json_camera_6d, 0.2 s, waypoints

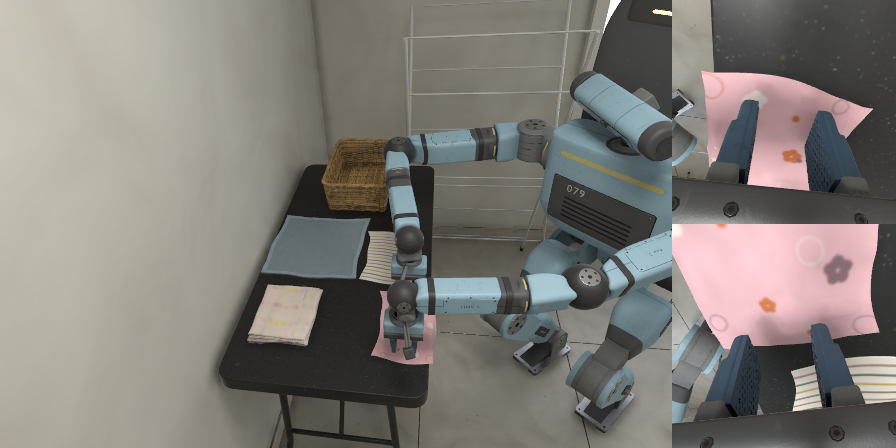R 209 180 1373, 9 80 60, -98 -4 19, 40. L 173 306 1215, 9 80 60, -98 -3 19, 38. Camera 1783, -9 -80 -60
{"right": {"position": [0.209, 0.180, 1.373], "rotation": [-0.172, 0.603, -0.779, -0.981, -0.036, 0.189], "gripper": 0.040}, "left": {"position": [0.173, 0.306, 1.215], "rotation": [-0.174, 0.604, -0.778, -0.980, -0.031, 0.195], "gripper": 0.038}}

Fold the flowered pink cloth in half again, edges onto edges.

{"right": {"position": [0.211, 0.190, 1.386], "rotation": [-0.171, 0.603, -0.779, -0.981, -0.035, 0.188], "gripper": 0.040}, "left": {"position": [0.175, 0.312, 1.232], "rotation": [-0.174, 0.604, -0.778, -0.980, -0.031, 0.195], "gripper": 0.038}}
